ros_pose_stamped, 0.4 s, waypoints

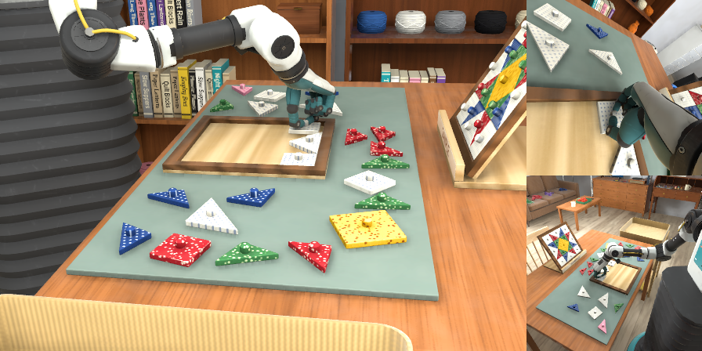R 455 -364 21, 0 0 -100, 90 44 0, 3, tips 18 33 106, 19 58 108, 7 45 65, -11 42 57, -22 41 52. Base. Camera -15 -1432 414, 31 87 -39, 94 -34 -3
pose: {position: {x: 0.4553, y: -0.3640, z: 0.0213}, orientation: {x: -0.529, y: -0.848, z: -0.001, w: 0.001}}
gripper: {position: 0.0032}
thumb: {thumb_x: 0.0176, thumb_y: 0.0330, thumb_z: 0.1063}
index: {index_x: 0.0187, index_y: 0.0576, index_z: 0.1078}
middle: {middle_x: 0.0067, middle_y: 0.0449, middle_z: 0.0646}
ring: {ring_x: -0.0105, ring_y: 0.0420, ring_z: 0.0575}
little: {little_x: -0.0219, little_y: 0.0415, little_z: 0.0523}
base: {forward: 0.0000, left: 0.0000, turn_left: 0.000}

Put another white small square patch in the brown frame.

pose: {position: {x: 0.4634, y: -0.3650, z: 0.0194}, orientation: {x: -0.530, y: -0.848, z: -0.001, w: 0.001}}
gripper: {position: 0.0004}
thumb: {thumb_x: 0.0175, thumb_y: 0.0342, thumb_z: 0.1046}
index: {index_x: 0.0185, index_y: 0.0535, index_z: 0.1061}
middle: {middle_x: 0.0068, middle_y: 0.0450, middle_z: 0.0646}
ring: {ring_x: -0.0107, ring_y: 0.0421, ring_z: 0.0571}
little: {little_x: -0.0215, little_y: 0.0415, little_z: 0.0524}
base: {forward: 0.0000, left: -0.0001, turn_left: 0.000}
